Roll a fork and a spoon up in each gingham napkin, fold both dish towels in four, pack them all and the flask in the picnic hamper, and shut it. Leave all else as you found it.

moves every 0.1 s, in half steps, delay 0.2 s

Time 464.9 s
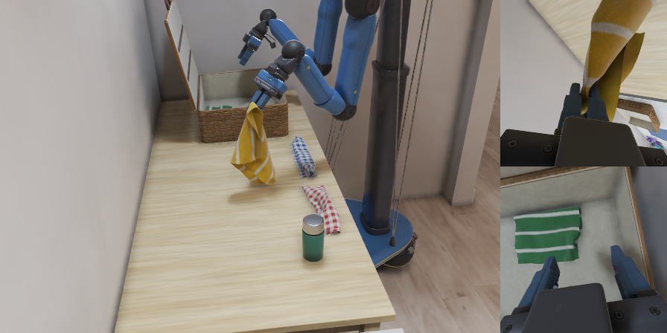C531 R477674774443582494490500600070e567677753 L490657592438570464572531438011e572677636

hold
hold
hold
hold
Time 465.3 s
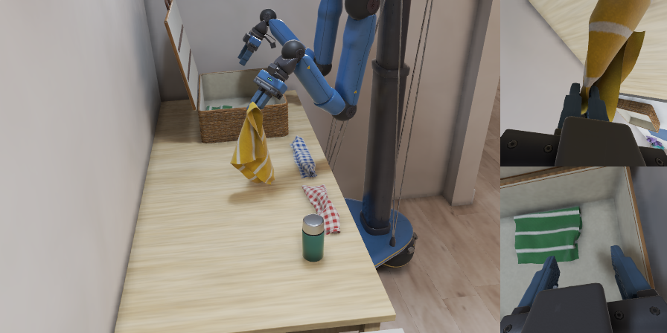C531 R477674774443582494490500600070e567677753 L490657592438570464572531438011e572677636

hold
hold
hold
hold
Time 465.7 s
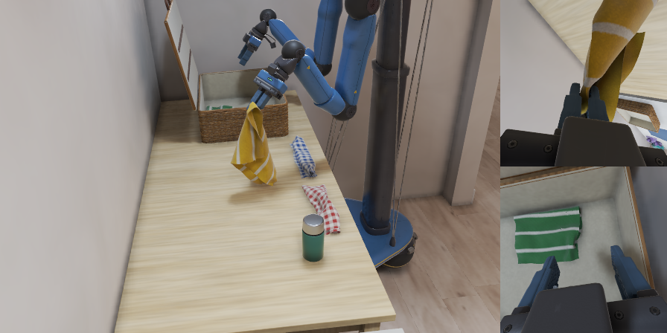C531 R477674774443582494490500600070e567677753 L490657592438570464572531438011e572677636

hold
hold
hold
hold
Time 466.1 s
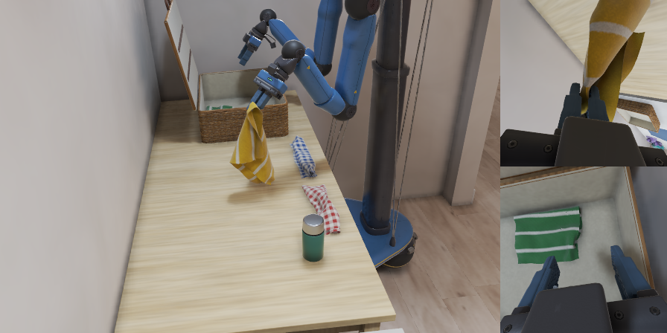C531 R477674774443582494490500600070e567677753 L490657592438570464572531438011e572677636

hold
hold
hold
hold
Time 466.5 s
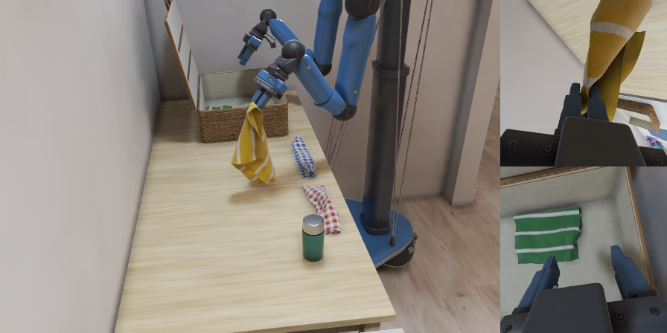C531 R477674774443582494490500600070e567677753 L490657592438570464572531438011e572677636

hold
hold
hold
hold
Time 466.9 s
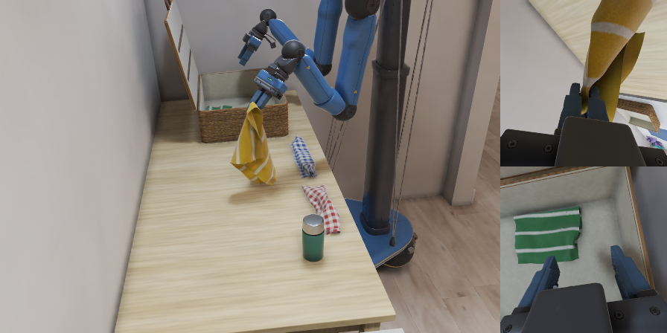C531 R477674774443582494490500600070e567677753 L490657592438570464572531438011e572677636

hold
hold
hold
hold
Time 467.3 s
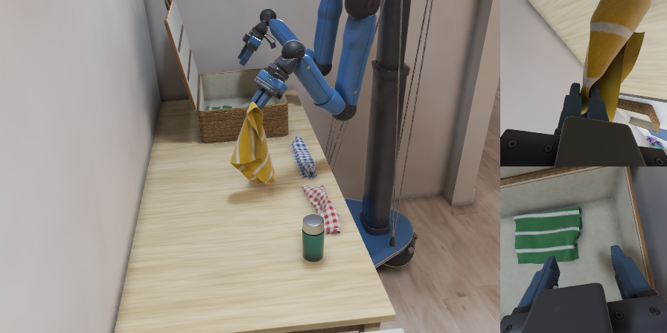C531 R477674774443582494490500600070e567677753 L490657592438570464572531438011e572677636

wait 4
L490496504500502500500
L476490509501506499500
L461486514501508499500
L451484518500510497500
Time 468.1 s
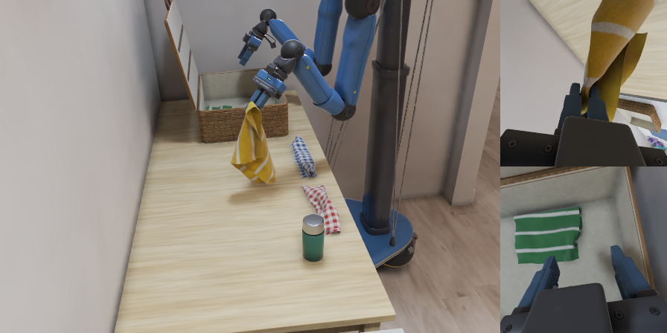C531 R477674774443582494490500600070e567677753 L488656593438570465571531437011e571677636

L448484518500510497500
L450484519501510499500
L450486519501510499500
L450488519501510499500
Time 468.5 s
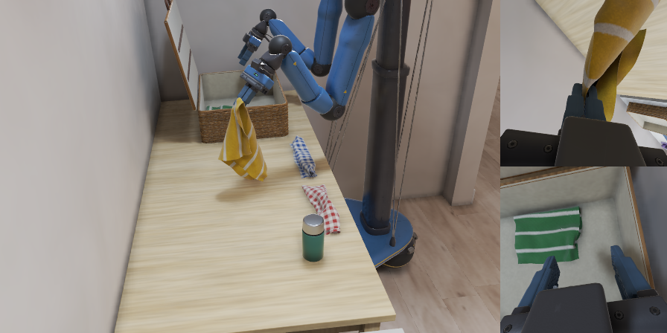C531 R477674774443582495490500600070e567677753 L477653596437572469567530432006e561674633

L450490519501510499500
L450494519501510499500
L448496521500510497500
L445498520500512497500
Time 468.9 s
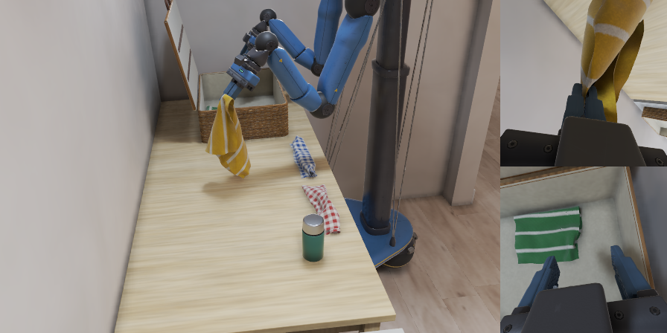C531 R477674774443582495490500600070e567677753 L466651601436573475562530428006e552671631

L441500522501512499500
L435500524501512499500
L435500524500510497500
L437502523500510497500
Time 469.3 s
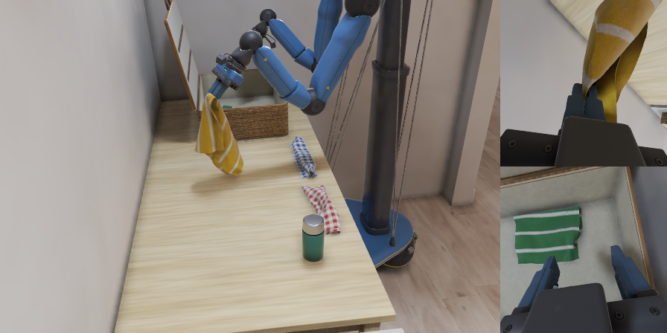C531 R477674774443582495490500600070e567677753 L453651605436574481557529423006e543667631

L444504522501512499500
L454502518501512499500
L470504514503510497500
L486510508502508496500
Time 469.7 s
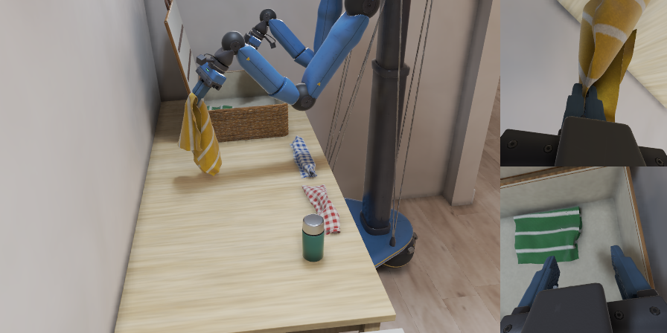C531 R477674774443582495490500600070e567677753 L440652610436576487551528418006e535662631

L504528504502504496500
L517546504502500496500
L525552504502498496500
L531552504502496493500
